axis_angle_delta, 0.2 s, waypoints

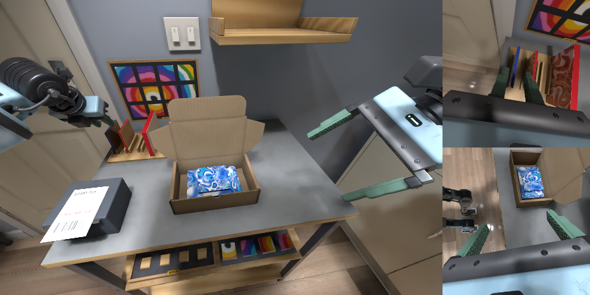R 401 -234 997, 24 59 -77, 95 2 31, 110. L 734 293 927, 61 -1 -79, -2 -100 -1, 29. Base. Camera 236 -13 1193, 76 -12 -64, -15 -99 0

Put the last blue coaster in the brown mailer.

right position: 0.0 0.0 0.0; rotation: 0.54 0.57 -0.62 0.2
left position: 0.3 0.1 -0.2; rotation: -0.02 -0.48 0.88 0.4
